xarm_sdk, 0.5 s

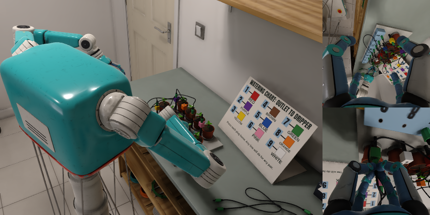R 418 -197 106, 56 -7 -82, 67 62 41, 4, tips 0 -8 120, 7 0 120, 0 9 120, -10 0 120. L 393 254 238, 23 -49 -84, 74 65 -18, 99, tips 0 56 123, 56 0 123, 0 -56 123, -56 0 124. Base. Camera -406 -787 1003, 60 54 -59, 67 -74 0
right.set_servo_cartesian([417.5, -197.2, 105.9, 153.8, 23.5, 122.0])
right.set_gripper_position(24)
right.move_thumb(0.0, -8.1, 120.0)
right.move_index(7.5, 0.0, 119.8)
right.move_middle(0.0, 8.9, 120.3)
right.move_ring(-10.0, 0.0, 120.5)
left.set_servo_cartesian([392.7, 254.3, 237.8, -168.0, 30.7, 137.4])
left.set_gripper_position(668)
left.move_thumb(0.0, 56.4, 123.3)
left.move_index(56.0, 0.0, 123.5)
left.move_middle(0.0, -56.1, 123.4)
left.move_ring(-56.1, 0.0, 123.6)
base.move(0.0, 0.0, 0.0)

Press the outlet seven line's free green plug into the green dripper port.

right.set_servo_cartesian([417.0, -199.2, 87.1, 155.0, 23.0, 122.4])
right.set_gripper_position(0)
right.move_thumb(0.0, -5.0, 118.9)
right.move_index(1.2, 0.0, 116.6)
right.move_middle(0.0, 0.0, 116.4)
right.move_ring(-0.4, 0.0, 116.3)
left.set_servo_cartesian([394.5, 253.7, 237.2, -167.9, 30.6, 137.5])
left.set_gripper_position(671)
left.move_thumb(0.0, 56.0, 123.2)
left.move_index(55.9, 0.0, 123.3)
left.move_middle(0.0, -56.0, 123.2)
left.move_ring(-55.8, 0.0, 123.4)
